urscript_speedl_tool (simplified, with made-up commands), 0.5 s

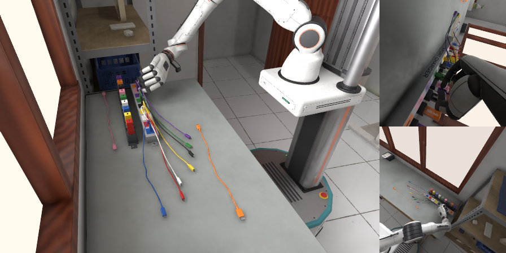R -243 573 1054, -88 42 -21, 26 5 -97, 1, tips 25 50 155, 27 80 158, 9 64 89, -14 61 80, -31 60 72. Base. Camera 651, 0 61 80, 100 0 0

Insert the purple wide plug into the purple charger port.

speedl(in_tool([0.006, -0.001, 0.001, -0.04, -0.02, 0.02]), a=5)
rq_move(254)
set_thumb([0.000, 0.000, 0.000])
set_index([0.000, 0.000, 0.000])
set_middle([0.000, 0.000, 0.000])
set_ring([0.000, 0.000, 0.000])
set_little([0.000, 0.000, 0.000])
set_base([0.000, 0.000, 0.000])
